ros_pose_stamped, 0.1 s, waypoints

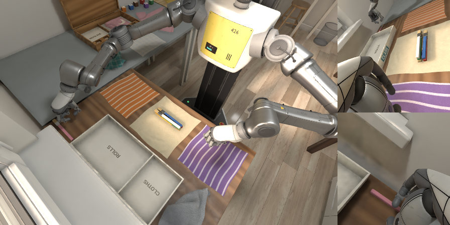R 822 -340 77, -1 1 -100, 100 -1 -1, 9, tips 17 33 122, 18 69 124, 7 47 80, -11 44 71. L 497 240 113, 0 0 -100, -58 82 0, 9, tips 17 -32 123, 18 -69 124, 7 -47 80, -11 -44 71. Base. Camera 881 251 774, -46 -32 -83, -64 77 6
right_pose: {position: {x: 0.8221, y: -0.3397, z: 0.0771}, orientation: {x: -0.709, y: -0.705, z: 0.001, w: 0.005}}
right_gripper: {position: 0.0089}
right_thumb: {thumb_x: 0.0167, thumb_y: 0.0325, thumb_z: 0.1222}
right_index: {index_x: 0.0185, index_y: 0.0685, index_z: 0.1241}
right_middle: {middle_x: 0.0070, middle_y: 0.0468, middle_z: 0.0798}
right_ring: {ring_x: -0.0108, ring_y: 0.0435, ring_z: 0.0711}
left_pose: {position: {x: 0.4971, y: 0.2400, z: 0.1132}, orientation: {x: 0.302, y: -0.953, z: 0.000, w: 0.000}}
left_gripper: {position: 0.0095}
left_thumb: {thumb_x: 0.0166, thumb_y: -0.0322, thumb_z: 0.1225}
left_index: {index_x: 0.0181, index_y: -0.0691, index_z: 0.1241}
left_middle: {middle_x: 0.0070, middle_y: -0.0467, middle_z: 0.0799}
left_ring: {ring_x: -0.0108, ring_y: -0.0439, ring_z: 0.0708}
base: {forward: 0.0000, left: 0.0000, turn_left: 0.000}

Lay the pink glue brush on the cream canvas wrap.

right_pose: {position: {x: 0.8607, y: -0.3596, z: 0.0655}, orientation: {x: -0.714, y: -0.700, z: 0.001, w: -0.001}}
right_gripper: {position: 0.0083}
right_thumb: {thumb_x: 0.0169, thumb_y: 0.0324, thumb_z: 0.1222}
right_index: {index_x: 0.0185, index_y: 0.0684, index_z: 0.1240}
right_middle: {middle_x: 0.0069, middle_y: 0.0469, middle_z: 0.0796}
right_ring: {ring_x: -0.0108, ring_y: 0.0435, ring_z: 0.0693}
left_pose: {position: {x: 0.4971, y: 0.2401, z: 0.1132}, orientation: {x: 0.305, y: -0.952, z: 0.000, w: 0.000}}
left_gripper: {position: 0.0094}
left_thumb: {thumb_x: 0.0169, thumb_y: -0.0329, thumb_z: 0.1225}
left_index: {index_x: 0.0180, index_y: -0.0691, index_z: 0.1240}
left_middle: {middle_x: 0.0070, middle_y: -0.0467, middle_z: 0.0800}
left_ring: {ring_x: -0.0108, ring_y: -0.0438, ring_z: 0.0702}
base: {forward: 0.0000, left: 0.0003, turn_left: 0.000}
